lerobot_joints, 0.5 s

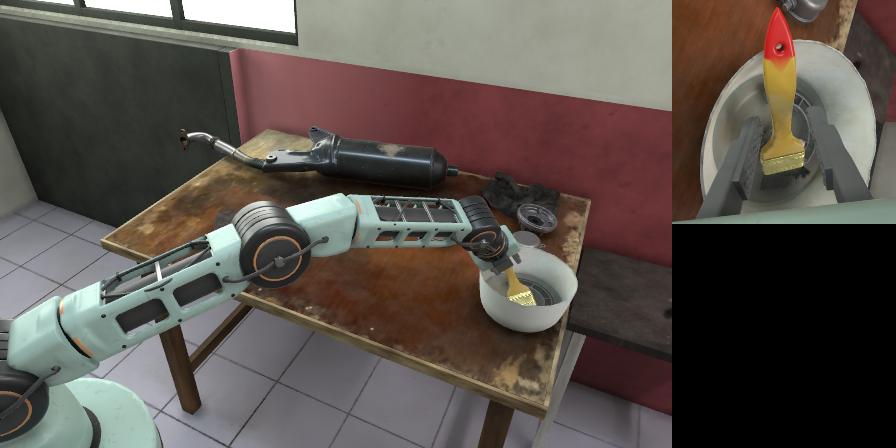R joints 82 70 -9 35 27 37 87, 160 -902 93, 23 -60 -76, -17 -80 58, 38. Torso joints 36. Camera -526 -316 787, 79 -24 -57, -30 -95 -1
{"j1.pos": 81.6, "j2.pos": 70.4, "j3.pos": -8.8, "j4.pos": 35.4, "j5.pos": 27.2, "j6.pos": 37.1, "j7.pos": 87.4, "grip.pos": 47, "t1.pos": 35.5}

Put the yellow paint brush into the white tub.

{"j1.pos": 81.1, "j2.pos": 54.8, "j3.pos": -9.5, "j4.pos": 48.7, "j5.pos": 27.0, "j6.pos": 40.1, "j7.pos": 86.5, "grip.pos": 97, "t1.pos": 35.6}
